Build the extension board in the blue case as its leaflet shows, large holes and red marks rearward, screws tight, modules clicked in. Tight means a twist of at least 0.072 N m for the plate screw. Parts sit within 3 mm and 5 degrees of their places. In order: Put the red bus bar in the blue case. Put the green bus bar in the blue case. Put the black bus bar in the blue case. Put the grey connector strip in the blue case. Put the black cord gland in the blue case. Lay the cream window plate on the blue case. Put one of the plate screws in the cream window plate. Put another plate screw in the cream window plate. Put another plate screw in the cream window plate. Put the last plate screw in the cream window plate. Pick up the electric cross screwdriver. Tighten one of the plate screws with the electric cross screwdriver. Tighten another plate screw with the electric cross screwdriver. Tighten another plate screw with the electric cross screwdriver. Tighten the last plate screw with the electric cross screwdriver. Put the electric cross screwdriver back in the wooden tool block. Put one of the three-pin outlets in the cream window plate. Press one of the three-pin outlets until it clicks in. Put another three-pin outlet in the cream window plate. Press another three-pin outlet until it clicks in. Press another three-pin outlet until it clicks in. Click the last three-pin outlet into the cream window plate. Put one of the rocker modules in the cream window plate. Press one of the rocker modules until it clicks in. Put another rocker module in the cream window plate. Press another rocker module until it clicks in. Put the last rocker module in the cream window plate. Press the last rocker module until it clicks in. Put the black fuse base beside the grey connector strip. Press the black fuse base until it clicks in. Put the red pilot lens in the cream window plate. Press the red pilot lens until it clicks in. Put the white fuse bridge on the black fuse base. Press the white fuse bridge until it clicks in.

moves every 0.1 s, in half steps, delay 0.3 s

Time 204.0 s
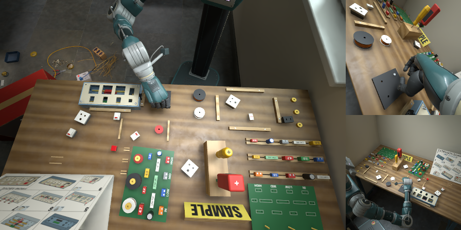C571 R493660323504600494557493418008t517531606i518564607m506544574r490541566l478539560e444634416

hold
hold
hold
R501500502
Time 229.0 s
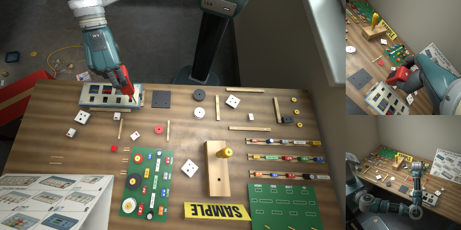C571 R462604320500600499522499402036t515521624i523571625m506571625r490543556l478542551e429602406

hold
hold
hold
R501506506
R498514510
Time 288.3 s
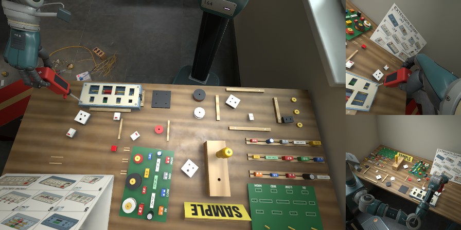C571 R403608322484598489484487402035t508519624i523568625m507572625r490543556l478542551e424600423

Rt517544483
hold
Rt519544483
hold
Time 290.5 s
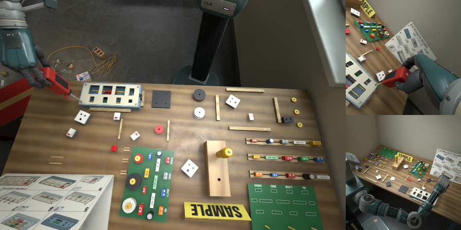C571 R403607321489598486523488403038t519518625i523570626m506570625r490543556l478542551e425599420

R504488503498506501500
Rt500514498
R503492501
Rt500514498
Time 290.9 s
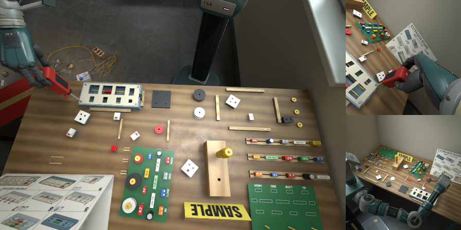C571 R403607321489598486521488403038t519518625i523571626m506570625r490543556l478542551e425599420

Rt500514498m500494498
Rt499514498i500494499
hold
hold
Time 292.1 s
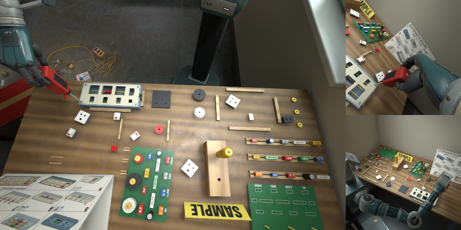C571 R403606321489598485520488403038t517518625i524570626m506570626r490543556l478542551e425598420

R504468503t501538488i498483495m499483494
R505462502t503545482i498479493m499479491
R504466500
R503476501i498478493m499478491r500501499l500500499
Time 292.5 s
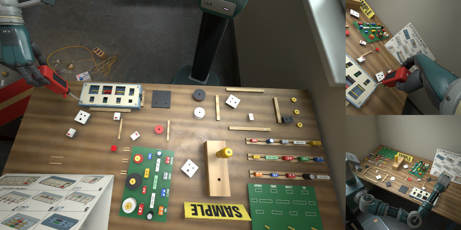C571 R403602322489598485520488403036t515519625i524570626m506571626r490542557l478542552e425597419

Ri497478493
Rt504543483
hold
B501500501
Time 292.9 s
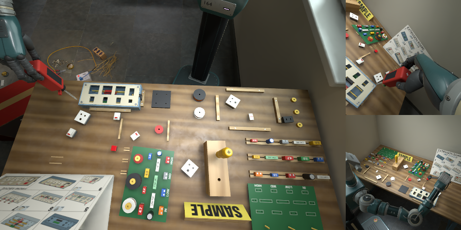C571 R403599321489598485520488403036t515520625i524570626m506571626r490543556l478542551e425595417

B506504509
B515510525
B525518543
B534525557
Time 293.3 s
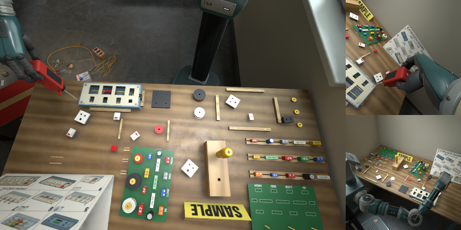C571 R405599319489598485521487403036t515520625i523570626m506571626r490543556l478542551e425596415

B540530566
B541531569
B539530566
B534526558
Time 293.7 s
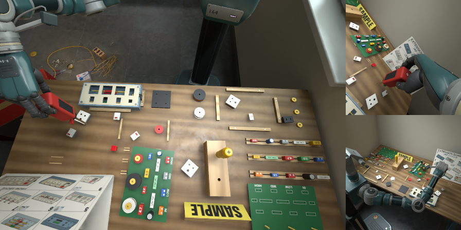C571 R426599283491598484535488407036t515520625i523570626m506571626r490543556l478542551e433596380

B527520546
B518513531
B508506513
hold
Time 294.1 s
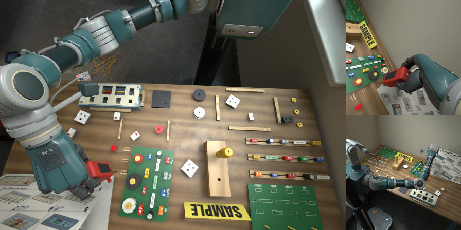C571 R459599245494598483551488415036t515520625i523570626m506571626r490543556l478542551e448596344

hold
hold
hold
hold
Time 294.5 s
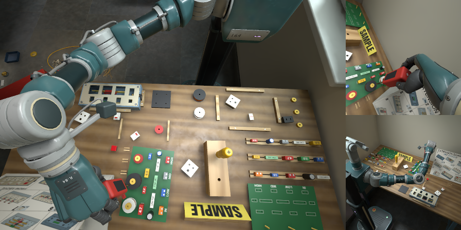C571 R462599243495598482552488416036t515520625i523570626m506571626r490543556l478542551e450596340

hold
hold
hold
R522494504500492500500
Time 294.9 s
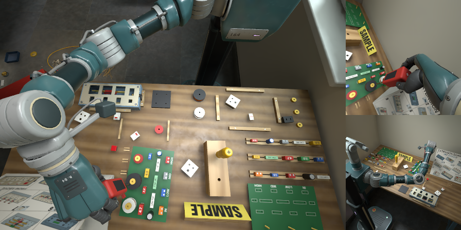C571 R464599241495598482553488416036t515520625i523570626m506571626r490543556l478542551e451596339

R545490504500484500500
R576486504501474502500
R598484506501466502500
R616484508503458501500
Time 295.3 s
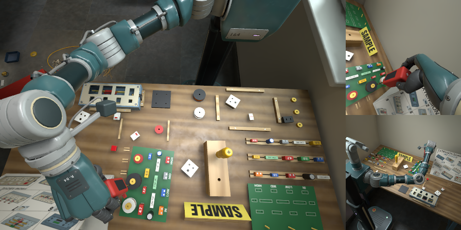C571 R467598242496598482557488419036t515520625i523570626m506571626r490543556l478542551e451596337

R624484509502454499500
R628488508500452500500
R628492508500452500500e542500456
R626492509500452500500
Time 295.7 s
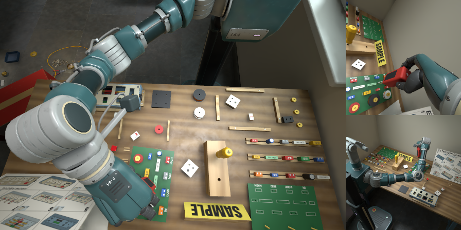C571 R493596243501599483580489442036t515520625i523570626m506571626r490543556l478542551e457596329

R626492509499454498500
R626494509497454499500
R622496509497454499500
R606496509497460499500
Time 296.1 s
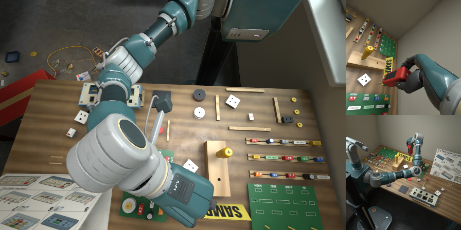C571 R516595244506598484594489468036t515520625i523570626m506571626r490543556l478542551e468596319

R585498508497470499500
R555506506497480499500
R530514505498490501500
R511512503500496500500
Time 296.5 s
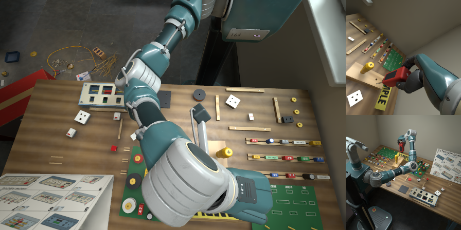C571 R539595245511598484599488496036t515520625i523570626m506571626r490543556l478542551e480596310

hold
hold
R504496503
hold
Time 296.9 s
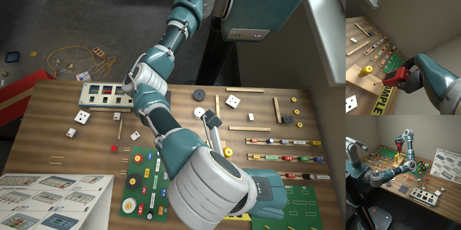C571 R542597245512598484599488501036t515520625i523570626m506571626r490543556l478542551e482597309

hold
hold
hold
hold
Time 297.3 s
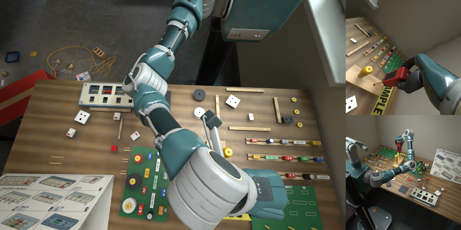C571 R542597245512598484599488501036t515520625i523570626m506571626r490543556l478542551e482597309

hold
R502498504
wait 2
R502496504t503543483
hold
R502498504
R501508506498504501500
R499518507498508501500
R498526505
R500526504
R502516504
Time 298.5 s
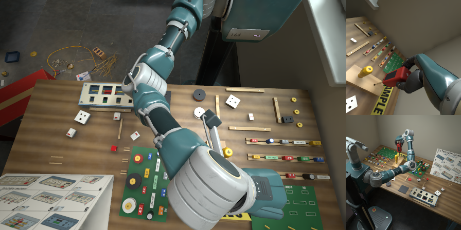C571 R542599246511598484599489500036t515520625i523570626m506571626r490543556l478542551e481599310

hold
R504496503
hold
R503500501
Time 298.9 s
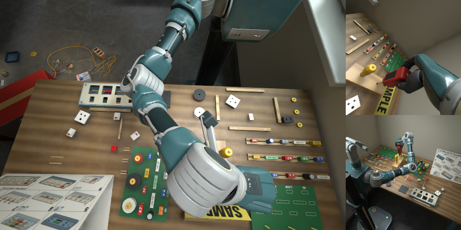C571 R541603246511598483599488498036t515520625i523570626m506571626r490543556l478542551e480601311

R501512502e496502502
R502528504e492510506
R502544504
R504550503
R503542501
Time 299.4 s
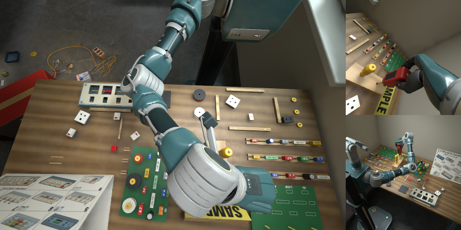C571 R542605246511598483599488498036t515520625i523570626m506571626r490543556l478542551e479602312

R502530504t502534489i498484495m500483493
R502514504t500512498i499494499m500494498
Rt500499500i500501500m500501500
Rt500499500
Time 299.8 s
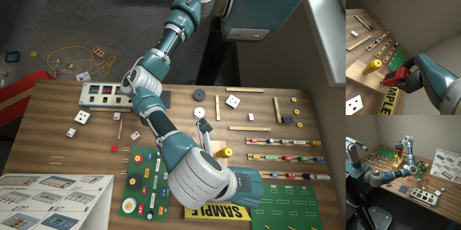C571 R542616246511598484599488498036t515520625i523570626m506571626r490543556l478542551e478608314

Rt500499500i500502500m500502500
Rt500499500i500502500m500502500
Rt500496499i500506500m500505500r500499501l500499501
Rt500492499i500510500m500510500r500500503
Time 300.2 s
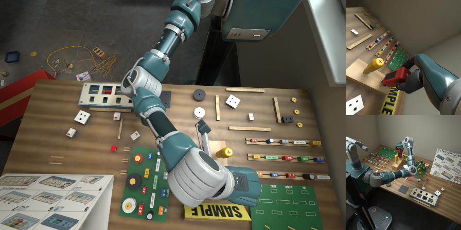C571 R542616246511598483599488498041t515516625i523572626m506573626r490543556l478542551e478608314

Rt500491500i500512500m500512500r500498506l501498505
Rt500494500m500508500r500499504l501499503
Rt501498500m500503499r500498506l501499506
Ri500501500r500499505
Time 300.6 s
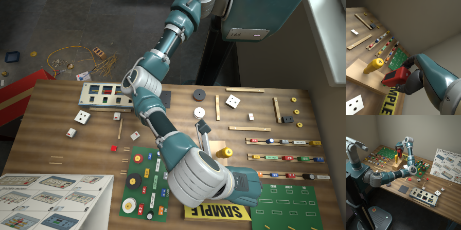C571 R542616246511598483599488498057t514510624i523581626m506582626r490542559l478540553e478608314

Rr500499503l500499504
Rr500500502l500500502
hold
hold
